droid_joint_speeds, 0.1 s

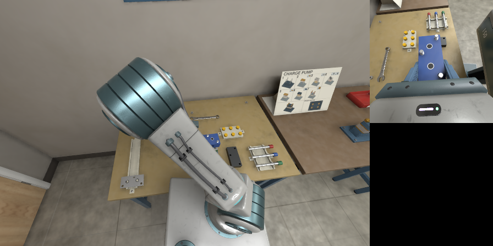R joints -72 34 -34 135 -29 45 -34, 346 80 186, 11 -71 -70, -99 -16 0, 58. Torso joints 606. Base. Camera -2 153 808, 59 2 -80, 3 -100 0

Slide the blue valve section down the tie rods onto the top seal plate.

[0.00, 0.27, 0.03, -0.02, 0.09, -0.22, 0.04, 0.57, -0.007, 0.000, 0.000, 0.00]
